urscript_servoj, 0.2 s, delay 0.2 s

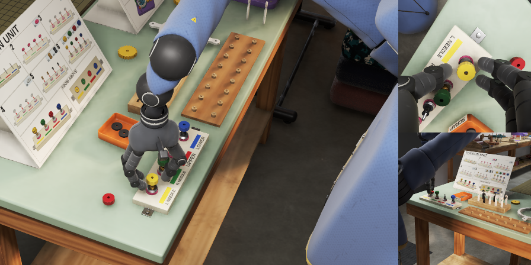R joints 117 -1 -99 110 -71 21 154, 535 236 929, 0 0 -100, 66 75 0, 36, tips 0 -30 177, 15 28 178, -15 29 178. Torso joints 544. Base. Camera -86 1071 2071, 37 -62 -69, -82 -56 6
servoj([2.0365, -0.0255, -1.7323, 1.9148, -1.2422, 0.3747, 2.6881])
rq_move(195)
set_thumb([0.000, -0.030, 0.177])
set_index([0.015, 0.028, 0.178])
set_middle([-0.015, 0.029, 0.178])
set_torso([0.544])
set_base([0.000, 0.000, 0.0000])

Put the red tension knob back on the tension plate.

servoj([2.0845, -0.0193, -1.7286, 1.9108, -1.2291, 0.4233, 2.6425])
set_thumb([0.000, -0.031, 0.177])
set_index([0.015, 0.029, 0.178])
set_base([0.000, 0.000, 0.0003])
